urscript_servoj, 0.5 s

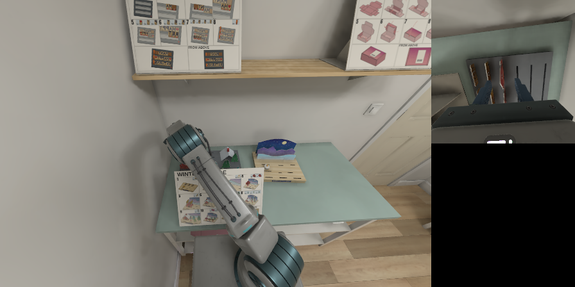R joints -42 58 -22 72 24 54 106, 616 312 116, 0 0 -100, 100 -2 0, 50. Torso joints 593. Base. Head -3 43. Camera 7 146 810, 73 -4 -68, -5 -100 0
servoj([-0.7270, 1.0165, -0.3911, 1.2500, 0.4121, 0.9487, 1.8559])
rq_move(138)
set_torso([0.593])
set_base([0.000, 0.000, 0.0000])
set_head([-0.0486, 0.7511])

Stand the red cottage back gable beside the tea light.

servoj([-0.7172, 1.0636, -0.3776, 1.2467, 0.4238, 0.9049, 1.8473])
rq_move(203)
set_base([0.000, 0.000, 0.0001])
